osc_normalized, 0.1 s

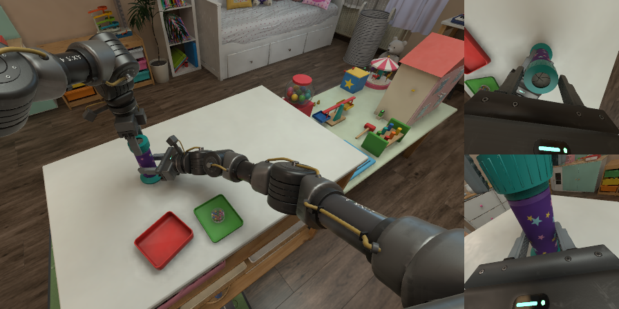R 680 173 844, 36 90 -24, 93 -37 0, 49. L 680 170 943, 0 0 -100, 100 2 0, 69. Camera 129 -15 1425, 67 -13 -73, -19 -98 0

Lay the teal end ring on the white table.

[0.000, 0.000, 0.000, 0.000, 0.000, 0.000, 0.35, 0.001, -0.004, -0.003, -0.001, 0.000, -0.300, -0.26]
